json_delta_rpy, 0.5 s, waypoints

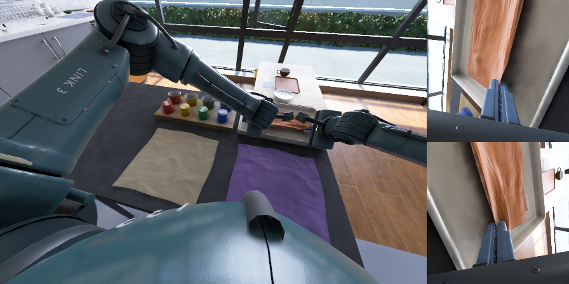R 560 -224 808, 71 1 -70, 70 -1 71, 2. L 560 -26 807, 72 -1 -70, -70 1 -72, 2. Base. Head 14 49. Camera 105 19 1176, 64 16 -75, 25 -97 0

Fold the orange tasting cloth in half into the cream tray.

{"right": {"position": {"x": 4.4, "y": -0.9, "z": 4.0}, "rotation": {"roll": -0.3, "pitch": 0.6, "yaw": -0.2}, "grip": 0.20}, "left": {"position": {"x": 3.9, "y": 1.0, "z": 4.0}, "rotation": {"roll": 0.0, "pitch": -0.1, "yaw": 0.1}, "grip": 0.20}, "base": {"forward": 0.0, "left": 0.2, "turn_left": 0.0}, "head": {"pan": 0.1, "tilt": 0.0}}
